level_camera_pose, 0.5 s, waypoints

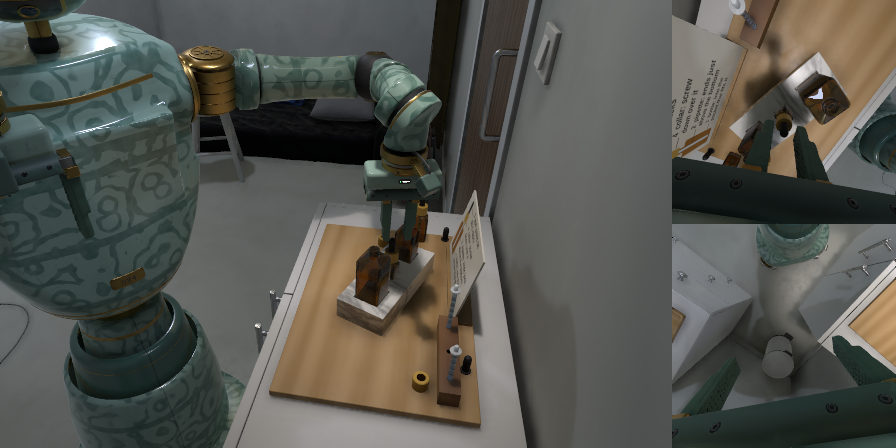R -314 286 379, 0 100 0, 76 0 66, 110. L 100 447 636, 0 100 -1, -100 0 -7, 25. Base. Camera 600, 0 56 83, 100 0 0
R421571345500600500576500566110 L525612409500600499400500493025 B500500500

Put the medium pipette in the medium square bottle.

R422572345 L531608389499600500454500411024
